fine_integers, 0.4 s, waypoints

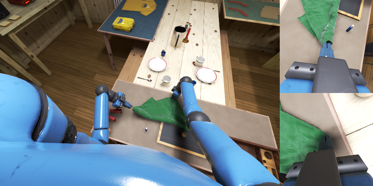R 622 -103 23, 1 12 -99, 95 -30 -3, 2. L 401 189 118, 10 -66 -74, -99 -15 0, 1. Base. Camera 96 20 867, 49 15 -86, 29 -96 0
62206,-10263,2261,-24539,-18015,-1183,177,40086,18937,11811,19404,-16723,7458,98,0,0,0

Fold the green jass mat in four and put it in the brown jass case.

62329,-11079,10405,-24059,-17414,-2836,0,43021,19012,17515,20054,-16146,7689,21,-3,2,0
